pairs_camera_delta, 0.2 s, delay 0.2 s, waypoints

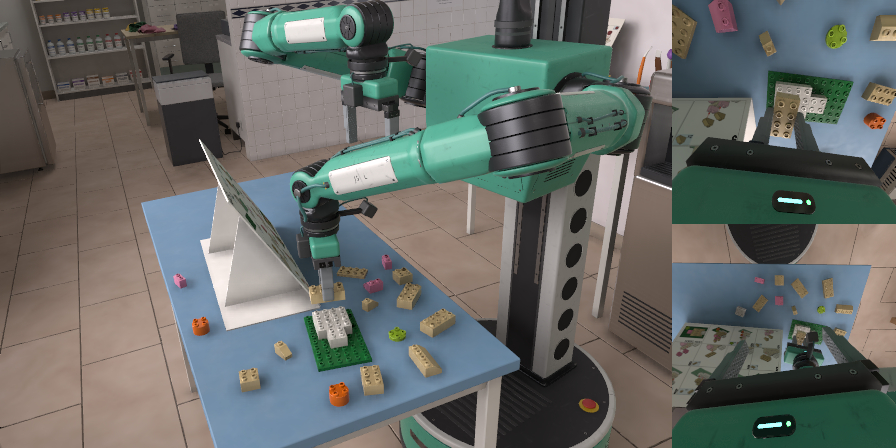R 64 -149 1044, 6 90 43, 56 33 -76, 110. L -17 120 1054, 7 90 43, 15 41 -90, 30. Base. Camera 645, -6 -90 -43

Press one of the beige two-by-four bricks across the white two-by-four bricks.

R: position x=+0 y=+0 z=-1 rotation rx=+0.0 ry=+0.0 rz=+0.1 | L: position x=+1 y=+6 z=+5 rotation rx=+0.3 ry=-2.7 rz=-1.3 grip=-30 | base forward=+0 left=+0 turn_left=+0.0
